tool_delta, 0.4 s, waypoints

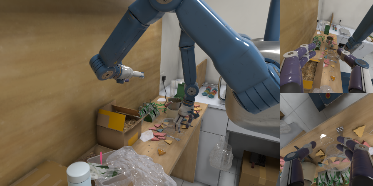R 235 556 1004, -8 99 12, -82 0 -57, 54, tips 0 -36 146, 12 35 147, -12 35 147. L -24 246 892, 43 38 82, 90 -18 -39, 56, tips 0 37 146, 12 -36 147, -12 -36 146. Camera 607, 0 34 94, 100 -1 0

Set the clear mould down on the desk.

R480506445497500501501t500500500i500500500m500500500 L500500500500500500501t500500500i500499500m500500500
